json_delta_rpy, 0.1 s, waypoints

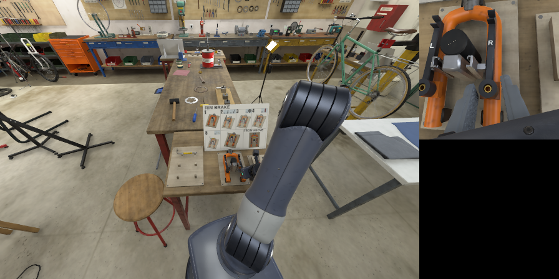R 362 -180 68, 60 1 -80, 2 -100 0, 31. Camera 18 127 726, 67 -22 -71, -31 -95 0

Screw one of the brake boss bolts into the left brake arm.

{"arm": {"position": {"x": 4.7, "y": -7.0, "z": 37.3}, "rotation": {"roll": -2.3, "pitch": 0.0, "yaw": 4.2}}}
